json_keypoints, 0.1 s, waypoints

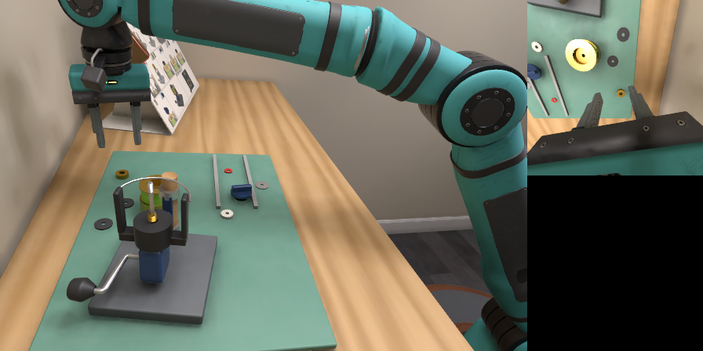R 785 -501 123, -3 -3 -100, 99 -17 -3, 46. Base. Camera 881 82 408, -49 -70 -52, -85 51 11
{"arm": {"points": [789.2, -497.6, 242.8, 752.7, -495.3, 123.8, 818.1, -506.5, 122.1]}, "base": [0.0, 0.0, 0.000]}

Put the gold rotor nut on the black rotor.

{"arm": {"points": [779.4, -550.4, 205.9, 751.3, -548.2, 85.9, 807.4, -554.3, 85.9]}, "base": [0.5, -0.3, 0.000]}
